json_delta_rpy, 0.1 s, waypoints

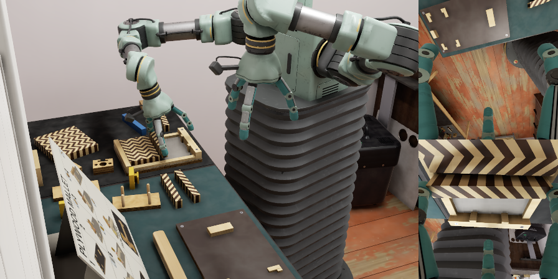R 380 -162 60, -30 14 -94, -69 -71 12, 142, tips 0 -87 144, 75 47 143, -57 34 151. L 451 297 322, 0 0 -100, 0 -100 0, 142, tips 0 82 147, 71 -41 147, -71 -41 147. Base. Camera 1146 1043 812, -53 -70 -47, -80 60 0

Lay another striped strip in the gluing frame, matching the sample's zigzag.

{"right": {"position": {"x": 2.6, "y": -0.9, "z": -5.8}, "rotation": {"roll": 0.0, "pitch": -0.5, "yaw": 0.0}, "grip": 0.92, "thumb": {"thumb_x": -1.0, "thumb_y": 12.1, "thumb_z": 4.6}, "index": {"index_x": -10.8, "index_y": -15.2, "index_z": 6.3}, "middle": {"middle_x": 0.1, "middle_y": 0.0, "middle_z": 0.1}}, "left": {"position": {"x": 0.5, "y": 0.5, "z": -0.3}}, "base": {"forward": 0.1, "left": 0.1, "turn_left": 0.0}}
